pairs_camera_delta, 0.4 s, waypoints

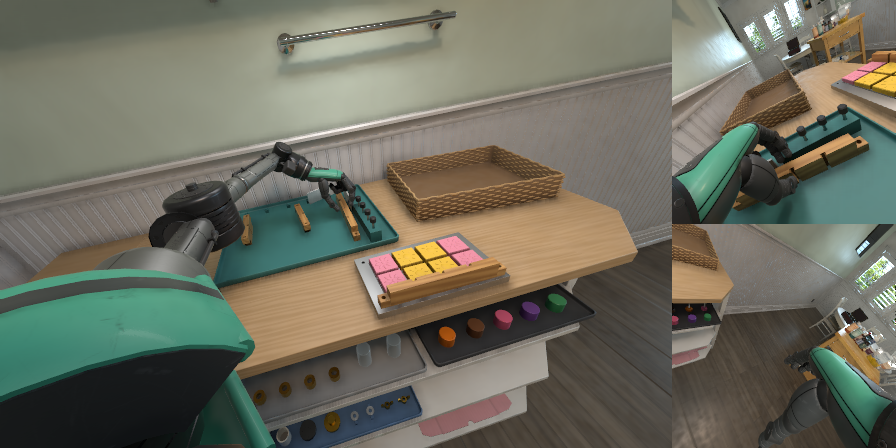R 516 90 -82, 14 83 54, 73 -45 51, 96, tips 15 -12 123, 21 106 124, 4 106 125, -13 107 122, -28 104 102. L 22 -59 732, 41 84 37, -90 43 1, 27, tips 15 -26 124, 24 -68 125, 6 -67 125, -10 -40 66, -21 -39 60. Base. Head 48 25. Camera 398, -14 -83 -54

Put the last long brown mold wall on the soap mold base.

L: position x=+1 y=+6 z=+4 grip=-1 thumb thumb_x=+0 thumb_y=-3 thumb_z=+0 index index_x=+0 index_y=+2 index_z=+0 middle middle_x=+0 middle_y=+2 middle_z=+0 ring ring_x=+0 ring_y=+0 ring_z=+0 little little_x=+1 little_y=+1 little_z=+0 | base forward=+0 left=+0 turn_left=+0.0 | head pan=-0.1 tilt=+0.0
